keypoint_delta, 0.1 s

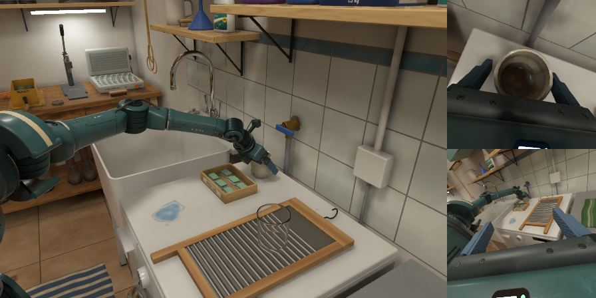R -233 256 184, 44 7 89, 88 15 -45, 110. L 132 530 989, 51 78 37, 60 -1 -80, 102. Camera 1419, -1 43 90, 100 1 0

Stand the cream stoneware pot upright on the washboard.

R500500500500499500500499500 L500499500500500500500500500
